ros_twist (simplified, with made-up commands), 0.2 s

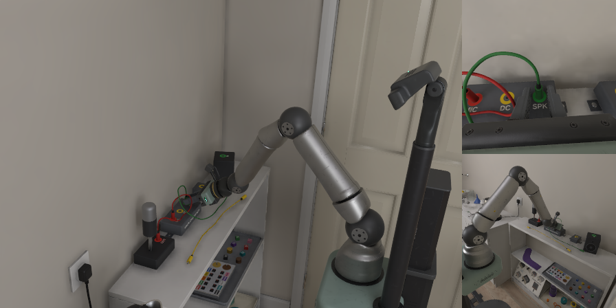R 684 -132 63, 86 -1 -51, 0 -100 3, 26. Camera 10 1392 1069, 29 -85 -44, -94 -33 3

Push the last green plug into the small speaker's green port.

twist: {linear: {x: -0.048, y: -0.008, z: 0.048}, angular: {x: -0.41, y: 0.21, z: 0.11}}
gripper: {position: 0.026}
